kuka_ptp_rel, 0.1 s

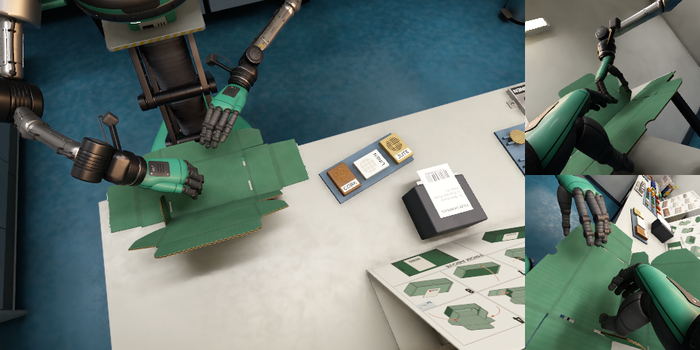R joints 62 25 -50 84 78 -80 -42, 528 -27 907, 0 -3 -100, 8 100 -3, 42, tips 15 18 124, 21 76 125, 4 75 125, -13 77 122, -27 78 109. L joints -7 57 -26 133 -23 -11 62, 411 83 886, 54 -44 -72, -56 46 -69, 96, tips 16 12 123, 21 -106 124, 4 -107 125, -13 -107 121, -28 -104 102. Torso joints 251. Base. Camera 844 94 1565, -39 10 -92, 29 96 -2

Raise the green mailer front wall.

R: PTP_REL {A1 -1.58, A2 -0.30, A3 -0.67, A4 -0.28, A5 -1.24, A6 1.81, A7 -0.18}
R: GRIP(42.6)
L: PTP_REL {A1 -1.33, A2 -0.50, A3 0.95, A4 0.15, A5 -0.87, A6 0.51, A7 -0.20}
L: GRIP(90.6)
L: SET_thumb({thumb_x -0.8, thumb_y -11.1, thumb_z 2.1})
L: SET_index({index_x 0.1, index_y 9.9, index_z 2.0})
L: SET_middle({middle_x 0.1, middle_y 6.1, middle_z 0.2})
L: SET_ring({ring_x 0.0, ring_y 5.8, ring_z -0.1})
L: SET_little({little_x -0.1, little_y 3.1, little_z 2.1})
